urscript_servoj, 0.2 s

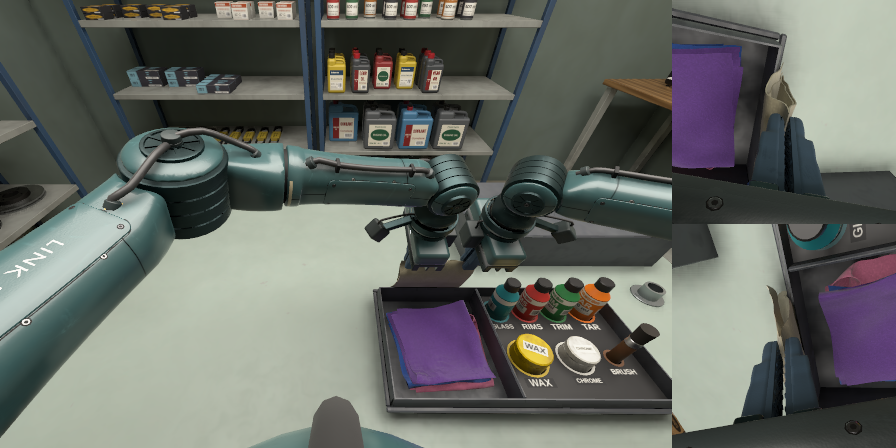R joints 91 58 -97 112 75 -74 -33, 481 -248 149, 27 1 -96, -96 0 -27, 5. L joints 94 -12 -102 68 82 -77 -8, 482 -140 151, 27 0 -96, 96 -1 27, 3. Torso joints 429. Base. Head 0 40. Camera 114 0 547, 77 0 -64, 0 -100 0
servoj([1.5798, 1.0037, -1.6952, 1.9485, 1.3049, -1.2953, -0.5819]) # right
rq_move(244) # right
servoj([1.6383, -0.2051, -1.7735, 1.1941, 1.4333, -1.3515, -0.1430]) # left
rq_move(249) # left
set_torso([0.429])
set_base([0.000, 0.000, 0.0000])
set_head([0.0003, 0.6969])

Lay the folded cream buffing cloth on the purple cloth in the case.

servoj([1.5518, 1.0427, -1.7079, 2.0244, 1.2606, -1.2818, -0.5366]) # right
rq_move(245) # right
servoj([1.6227, -0.1949, -1.7884, 1.2750, 1.4055, -1.3464, -0.0661]) # left
rq_move(247) # left
set_head([0.0003, 0.6982])
